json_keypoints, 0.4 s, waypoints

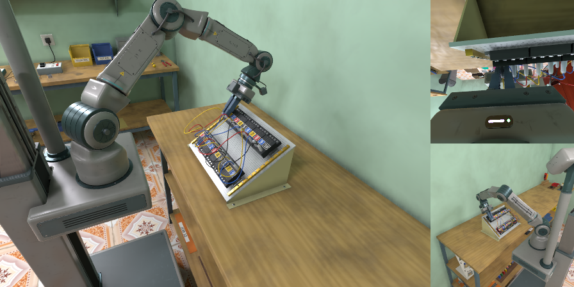R 512 77 152, -59 -1 -81, 1 -100 1, 8. Base. Camera 124 -675 564, 35 76 -55, 91 -41 1
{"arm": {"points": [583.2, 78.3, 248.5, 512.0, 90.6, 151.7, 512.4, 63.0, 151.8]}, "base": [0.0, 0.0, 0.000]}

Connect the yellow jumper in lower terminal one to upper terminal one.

{"arm": {"points": [582.9, 78.3, 250.2, 512.5, 98.1, 152.7, 513.0, 55.4, 153.0]}}
